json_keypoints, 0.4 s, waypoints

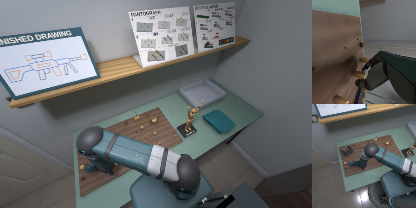R 453 409 48, 70 1 -71, -2 100 0, 18, tips 15 24 124, 15 70 126, 6 44 74. Base. Head -28 47. Camera 11 136 947, 61 -32 -73, -46 -89 0
{"arm": {"points": [369.0, 406.9, 132.8, 453.9, 389.8, 47.6, 453.0, 427.3, 47.5], "thumb": [15.2, 24.1, 124.2], "index": [14.9, 69.7, 125.7], "middle": [6.4, 43.6, 74.2]}, "base": [0.0, 0.0, 0.000], "head": [-0.481, 0.818]}

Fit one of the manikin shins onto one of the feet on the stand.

{"arm": {"points": [368.6, 407.4, 133.0, 453.2, 394.1, 47.6, 452.6, 424.0, 47.6], "thumb": [15.2, 29.1, 124.2], "index": [14.9, 62.7, 125.7], "middle": [6.3, 43.7, 74.5]}, "base": [0.2, 0.0, 0.001]}
